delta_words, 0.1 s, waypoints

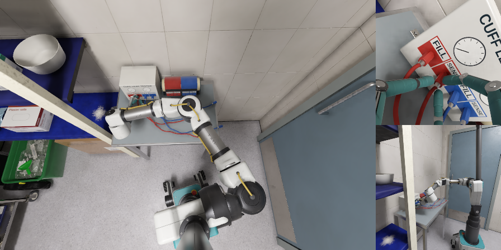R -314 878 506, 4 51 86, 88 -43 22, 16, tips 0 -14 200, 12 7 200, -12 7 200. Base. Camera 944, 0 93 36, 100 0 0

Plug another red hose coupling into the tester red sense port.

R up 1 near 1 tipaway 0 open 2t500500500i501501499m499500500 B500499500
